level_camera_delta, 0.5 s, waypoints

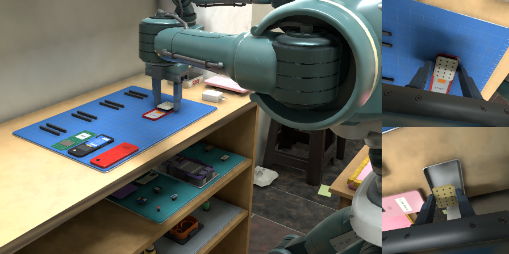R -7 388 1347, 6 100 8, -79 0 61, 40. L -61 433 1106, -1 100 -1, 82 0 -57, 56. Base. Camera 458, 0 41 91, 100 -1 0

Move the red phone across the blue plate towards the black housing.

R500500500500500500497 L500505500501501499500 B500500500
